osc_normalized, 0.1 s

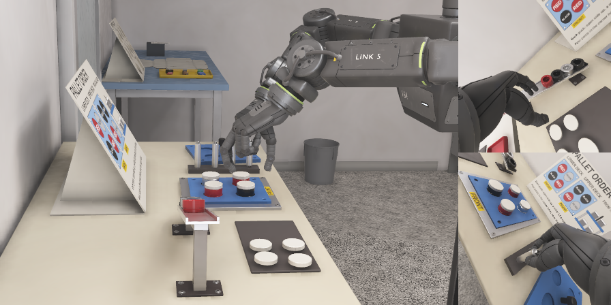R 465 -194 69, 0 0 -100, 90 43 0, 4, tips 13 28 104, 13 52 105, 5 37 59, -8 34 52, -18 33 47. L 542 306 166, 0 0 -100, -100 0 0, 49, tips 12 -8 105, 20 -70 105, 5 -70 105, -8 -34 55, -18 -33 50. Camera 706 1355 476, -12 -96 -26, -99 11 3

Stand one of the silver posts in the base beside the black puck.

[-0.001, 0.069, 0.098, -0.003, 0.006, -0.009, 1.00, 0.000, 0.000, 0.000, 0.000, 0.000, 0.000, 0.000, 0.000, 0.000, 0.000, 0.000, 0.000, 0.001, 0.000, -0.007, 0.000, 0.000, 0.000, 0.000, 0.000, 0.000, -0.23, 0.000, 0.000, 0.000, 0.000, 0.000, 0.000, 0.000, 0.000, 0.000, 0.000, 0.000, 0.000, 0.000, 0.000, 0.000]
